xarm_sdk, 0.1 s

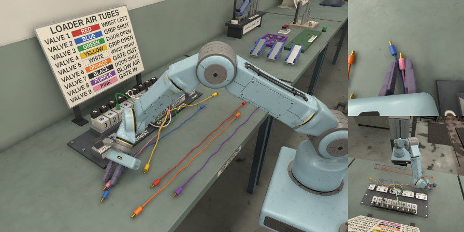R 621 367 871, 1 79 -61, 100 -2 0, 19. Base. Camera 160 735 1472, 42 -71 -57, -87 -49 -3
arm.set_servo_cartesian([621.3, 367.4, 871.2, -179.8, -52.3, 88.8])
arm.set_gripper_position(221)
base.move(0.0, 0.0, 0.0)

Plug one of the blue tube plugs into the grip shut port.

arm.set_servo_cartesian([628.0, 367.0, 870.2, -179.8, -52.3, 88.8])
base.move(0.0, -0.1, 0.0)
